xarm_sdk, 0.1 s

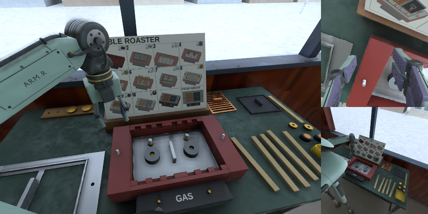R 593 82 145, 0 -1 -100, 35 -94 1, 61. Base. Camera 240 -14 478, 75 -13 -65, -17 -99 0
arm.set_servo_cartesian([592.6, 82.2, 144.9, 179.3, 0.4, 20.7])
arm.set_gripper_position(431)
base.move(0.0, 0.0, 0.0)

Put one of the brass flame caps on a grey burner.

arm.set_servo_cartesian([612.6, 142.6, 139.7, 179.8, 0.0, 28.3])
base.move(-0.1, 0.0, 0.0)
